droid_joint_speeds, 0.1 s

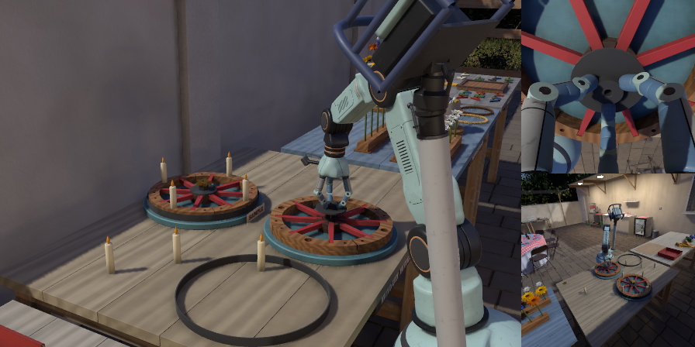R joints 42 12 104 10 55 73, 338 -294 103, 1 0 -100, -49 -87 -1, 29, tips 0 -22 146, 19 11 146, -20 12 146. Torso joints 158. Base. Camera -212 1168 753, 45 -83 -34, -88 -48 1

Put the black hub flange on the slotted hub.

[0.00, 0.01, 0.02, 0.00, -0.03, -0.01, 0.90, 0.000, 0.000, 0.000, 0.000, 0.000, 0.000, 0.000, 0.000, 0.000, 0.000, 0.000, 0.000, 0.00]
